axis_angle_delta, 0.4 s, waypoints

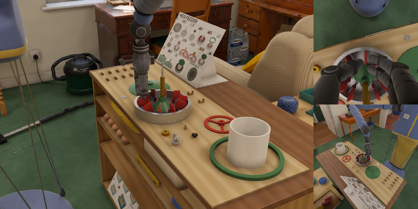R 563 -248 101, 3 6 -100, 30 95 7, 9, tips 0 -17 177, 15 15 178, -15 15 178. Base. Camera 66 -1439 706, 38 81 -46, 90 -43 -1

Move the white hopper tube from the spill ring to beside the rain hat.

position: -1.7 -5.9 3.0; rotation: 0.18 0.98 -0.09 0.5; gripper: 1.3; thumb: 0.0 -0.2 0.0; index: 0.0 0.2 0.0; middle: 0.0 0.2 0.0
base: 0.0 0.0 0.0
